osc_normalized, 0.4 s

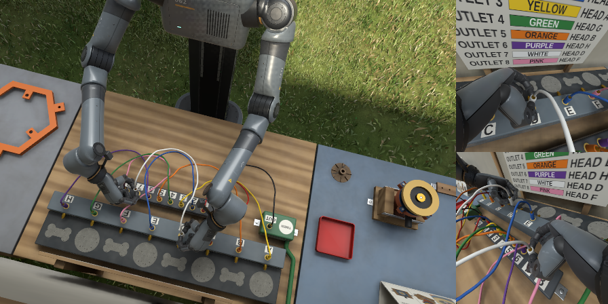R 619 -101 74, -38 57 -73, 90 40 -16, 1, tips 15 33 107, 25 56 110, 6 45 63, -14 43 56. L 729 91 95, -9 -65 -75, -99 -5 15, 1, tips 16 -34 107, 25 -57 109, 6 -45 63, -14 -43 56. Base. Camera 877 175 1236, -38 0 -92, -22 97 9

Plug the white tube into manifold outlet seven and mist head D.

[0.001, 0.002, -0.013, 0.000, 0.000, 0.000, 1.00, -0.003, 0.001, 0.004, 0.000, -0.001, 0.003, 0.000, -0.001, -0.006, 0.000, 0.000, 0.000, 0.003, 0.001, -0.016, 0.000, 0.000, 0.000, 0.99, -0.012, 0.054, 0.033, 0.000, -0.039, 0.034, 0.000, 0.000, -0.006, 0.000, 0.000, 0.000, 0.000, 0.000, 0.000]
